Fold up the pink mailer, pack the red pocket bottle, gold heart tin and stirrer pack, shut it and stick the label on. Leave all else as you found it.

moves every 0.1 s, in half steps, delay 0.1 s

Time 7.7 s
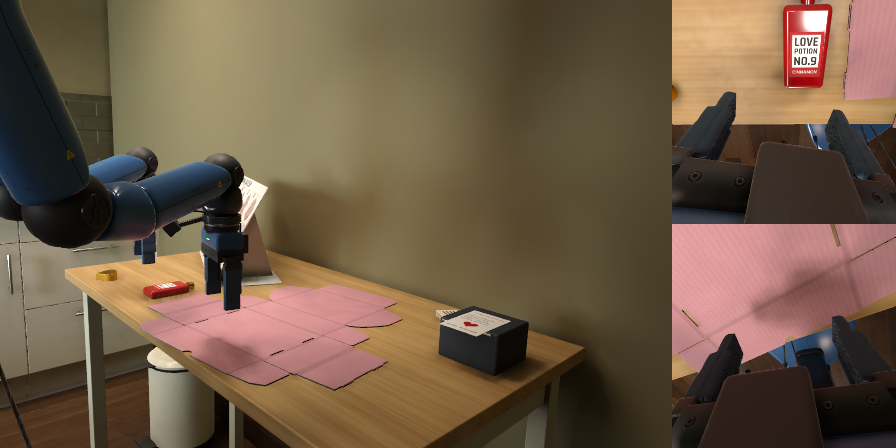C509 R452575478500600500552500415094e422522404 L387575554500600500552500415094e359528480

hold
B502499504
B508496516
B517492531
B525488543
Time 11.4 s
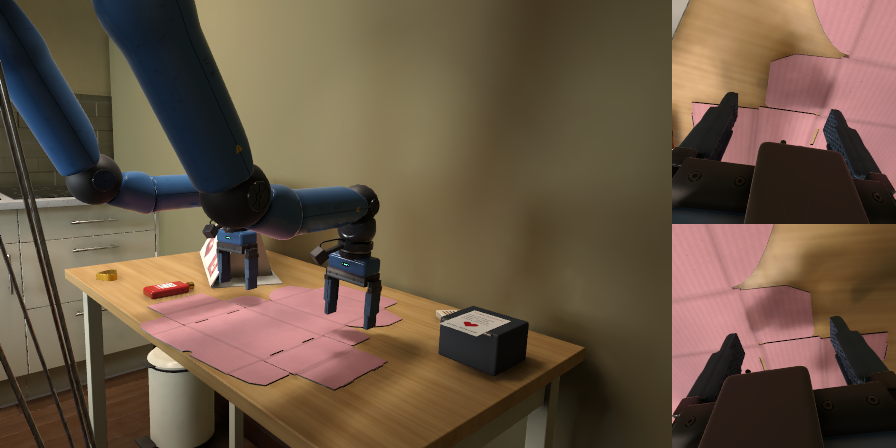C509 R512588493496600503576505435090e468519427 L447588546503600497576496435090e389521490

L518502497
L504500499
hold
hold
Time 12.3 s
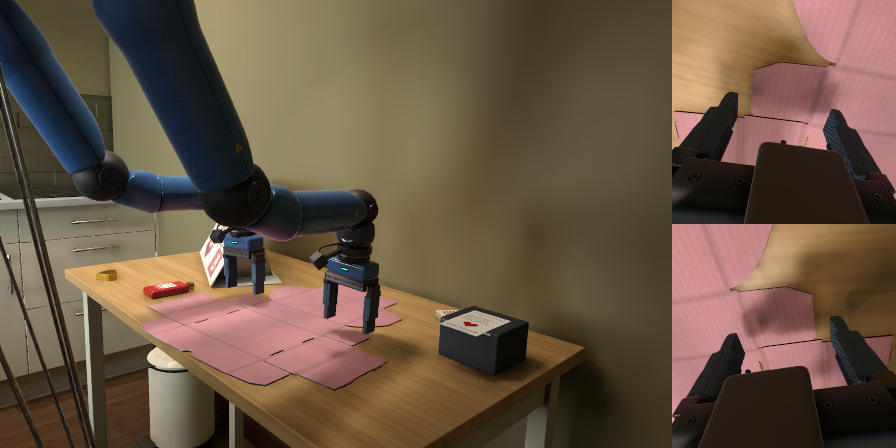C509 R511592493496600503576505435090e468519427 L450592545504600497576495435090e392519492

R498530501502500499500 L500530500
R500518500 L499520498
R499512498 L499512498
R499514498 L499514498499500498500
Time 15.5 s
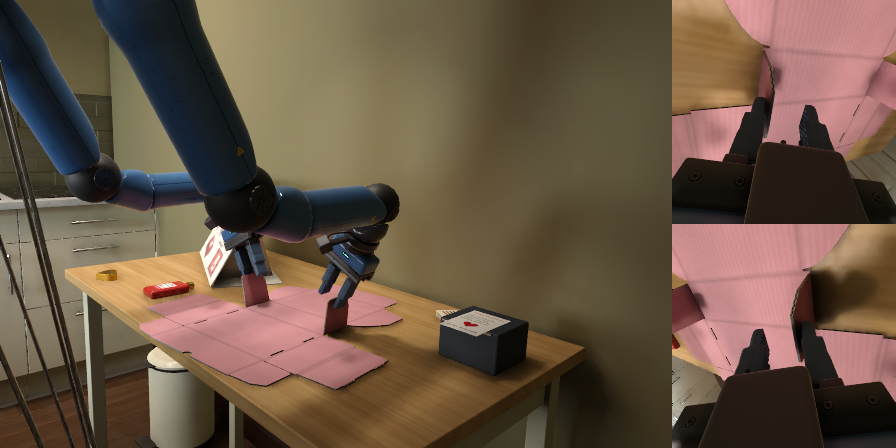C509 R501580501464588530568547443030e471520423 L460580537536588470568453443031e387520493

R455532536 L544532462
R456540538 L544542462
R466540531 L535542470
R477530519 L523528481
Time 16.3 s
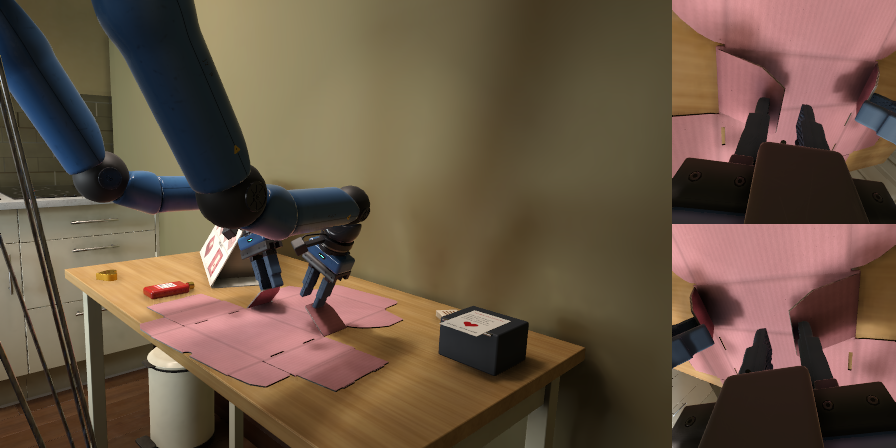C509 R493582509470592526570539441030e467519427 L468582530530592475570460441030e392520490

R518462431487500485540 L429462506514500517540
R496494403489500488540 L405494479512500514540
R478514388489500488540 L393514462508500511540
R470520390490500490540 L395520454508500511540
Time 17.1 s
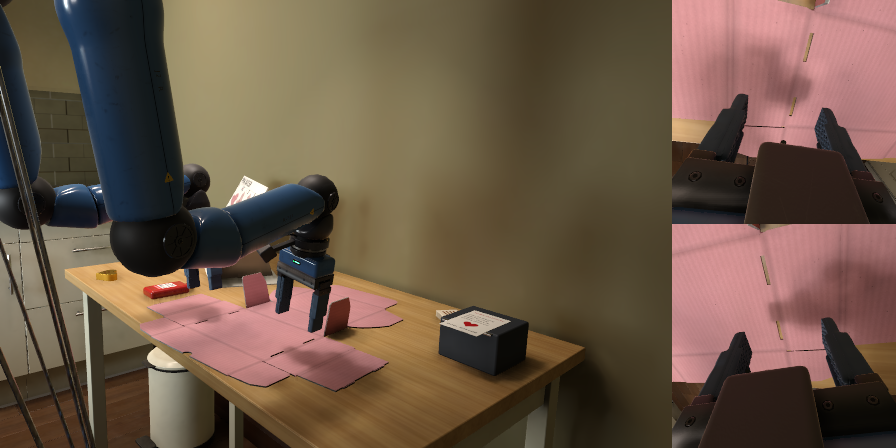C509 R487583470489599510575515436081e450530400 L431583517512599490576485436079e369530469

R459540426492500491500 L434538446508500509500
R465532439493500493500 L445532456507500507500
R474524455495500496500 L460524467505500507500
R483516468496500498500 L472518478
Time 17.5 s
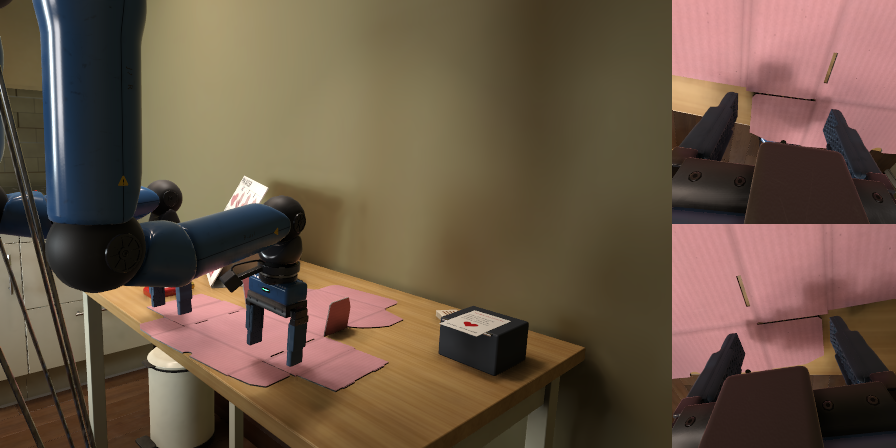C509 R478591455495600505576507435089e439530385 L417591506506600496576493435090e356530456

R491508484 L486510490501500502500
hold
hold
R500500500
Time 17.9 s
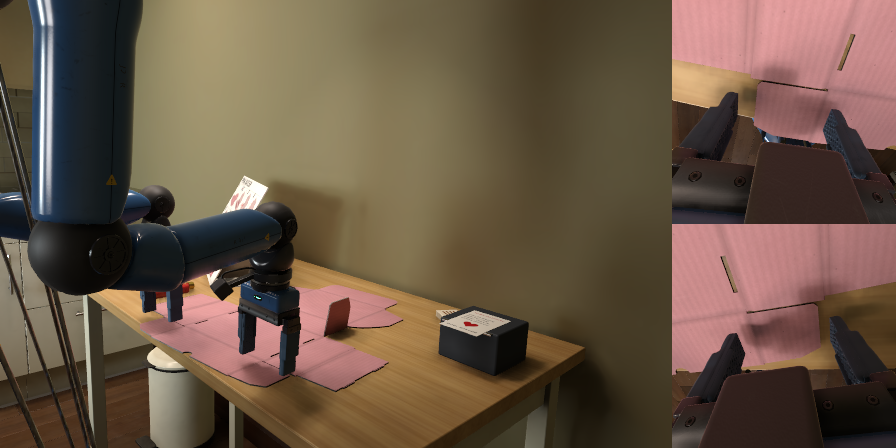C509 R476592452496600504576506435089e437530381 L415593504504600497576495435090e352530453

hold
R499508498 L501506494
R498520497 L505520489
R498524497 L505524489
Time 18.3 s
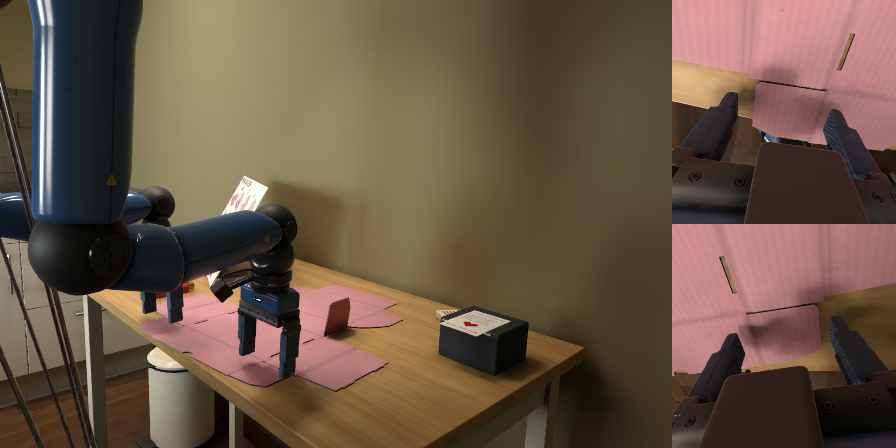C509 R476594452496600504576506435089e437530381 L415594503504600497576495435090e352530453

R499518498 L504518495
R493510505 L508512494
R481504515 L519506485
R479500519 L522502482
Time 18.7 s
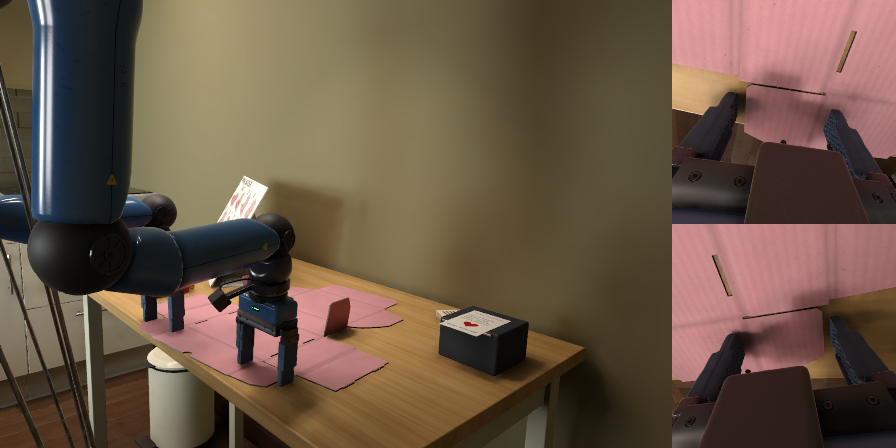C509 R475597452496600503576505435090e437530381 L416597502503600498576496435091e352530454

R489496512 L515496490
R492486510 L511486492
R490476510 L513476491
R485468513 L515468487
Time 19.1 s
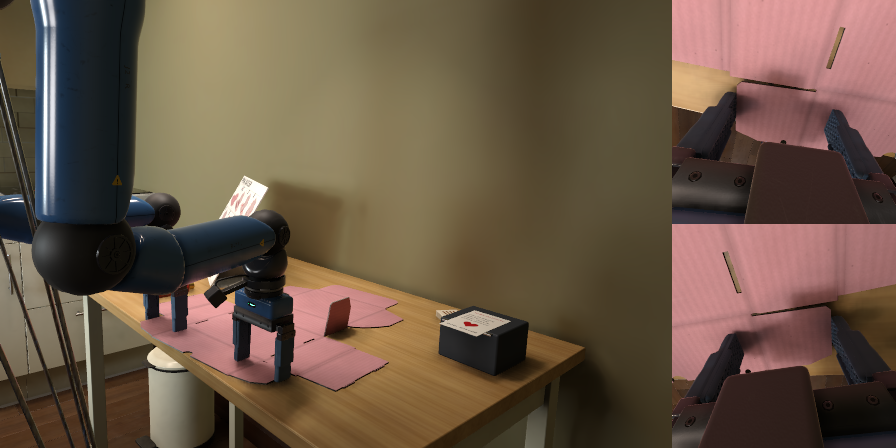C509 R474595453497600502576503435092e438530382 L418595501502600498576497435093e352530454

R481462515 L519462485
R490478510 L510480490
R510514493 L490514507
R519536485 L481536515
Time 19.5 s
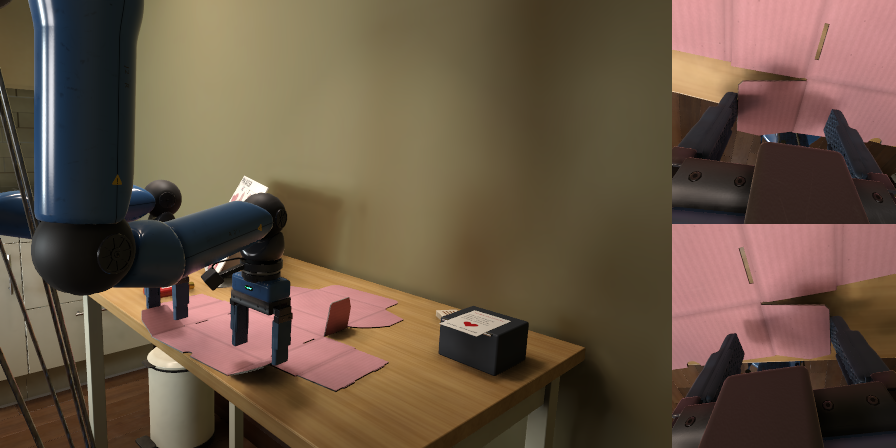C509 R473590453498600502576503435090e438530382 L418590500503600498576497435091e352530455

R514538488 L488538511
R500526500 L500526500
R486510512503500501500 L512510489498500497500
R483492514507500507500 L515492487493500490500
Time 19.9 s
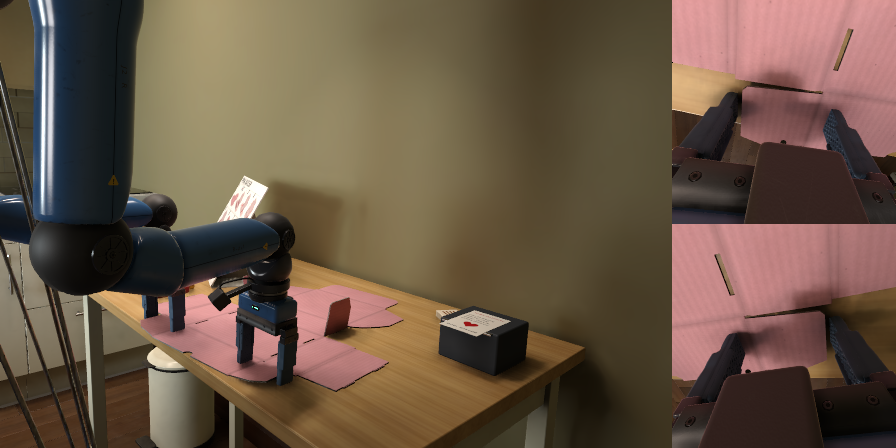C509 R475597452496600503576505435090e437530382 L417597501504600497576495435090e352530454

R489476508514500517500 L510476490486500483500
R491462508523500526494 L511462492478500476494
R489454508525500529500 L512454489475500471500
R488450511526500531479 L514450488474500469478
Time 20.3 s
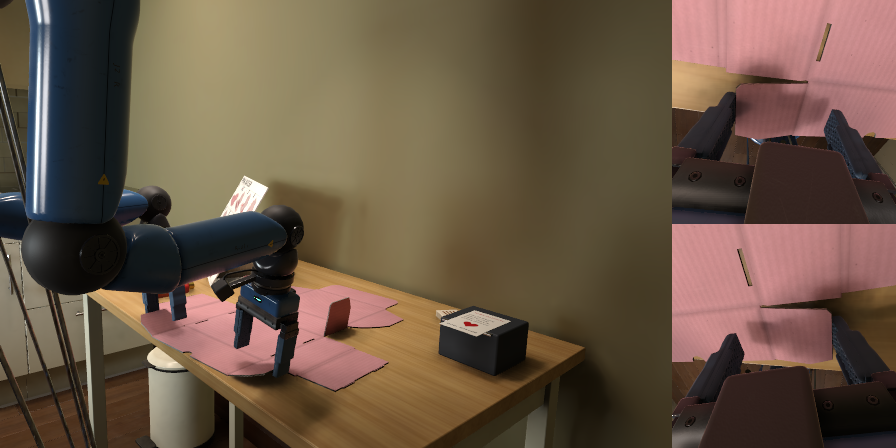C509 R473591454484598514574522437091e436530381 L418591500516598486575479437092e352530452

R486450512526498531500 L514452488474500469500
R481456515520498525460 L520458484479500473462
R473466524512500514500 L529466475487500485500
R463484531505500507468 L536482468494500495471
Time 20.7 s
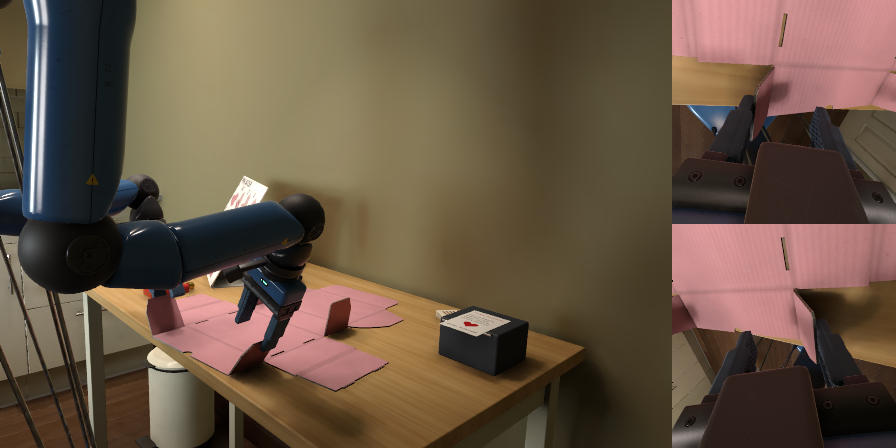C509 R470581456466589529568545442054e434530382 L422581497535589471568455442052e353529450

R458506534 L541504464
R457524537 L543524463
R454538539 L544538462
R461540535 L540542467
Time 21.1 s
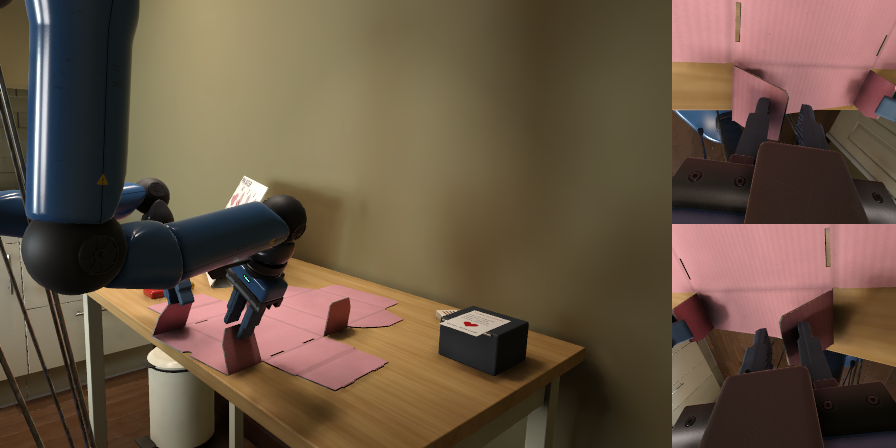C509 R461583464464589530568546443029e436530381 L431584489535589470568453443030e352530452

R471538525 L532538476
R487510509501500497500 L513508491504500502500
R507464493494500492500 L490462507507500507500
R526434477488500486500 L472434519512500514500
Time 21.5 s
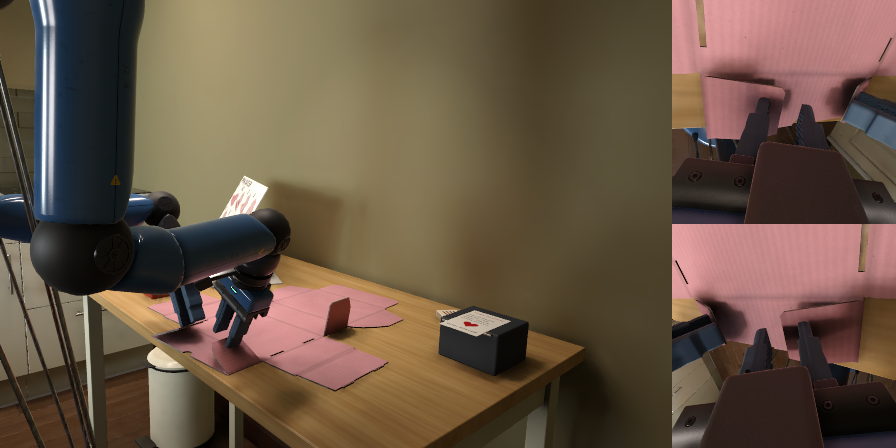C509 R456589469465589529568546443029e438530381 L436589485535589471568455442030e352530454

R536426468485500481500 L463426531515500519500
R559444462485500481540 L453444552515500519540
R590474462486500483540 L448474583513500515540
R611500464488500486540 L445502604510500515540
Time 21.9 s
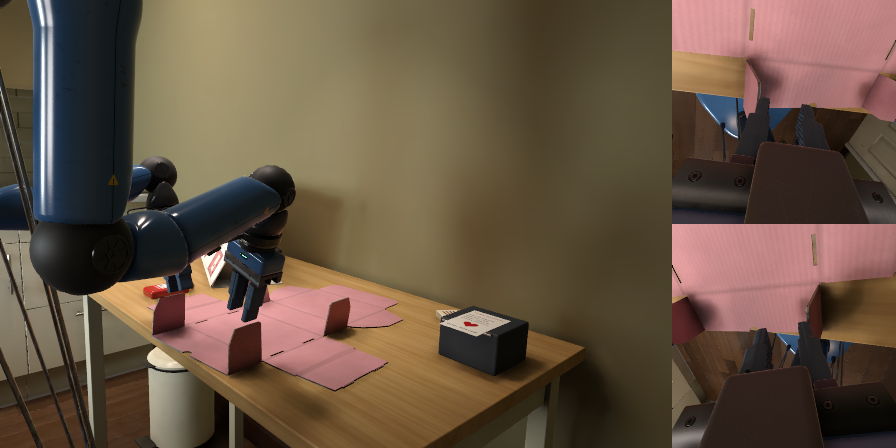C509 R466575461478596520573529439029e438530382 L427575494523596481573470438031e353530454

R616516468486500487540 L449518609510500515540
R613534477486500487540 L458534607513500515537
R609552488488500486540 L468550605513500515500
R598558493490500485536 L477558594512500514500
